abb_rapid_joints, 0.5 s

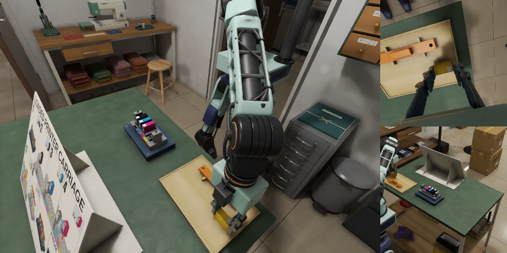R joints -27 71 27 52 -29 62 -128, 557 414 50, 1 0 -100, 2 100 0, 44. Torso joints 419. Base. Camera 771 513 530, -49 -58 -65, -78 62 4
MoveAbsJ [-27.0,70.7,27.1,51.9,-29.4,62.1,-127.7], vmax, fine, tool0;
g_MoveTo 44.4;
Set_torso [418.8];
Set_base [0.0,0.0,0.0];

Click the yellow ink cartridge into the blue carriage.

MoveAbsJ [-26.2,65.3,27.3,53.8,-27.5,65.7,-124.3], vmax, fine, tool0;
g_MoveTo 34.8;
Set_base [-0.1,0.0,0.0];
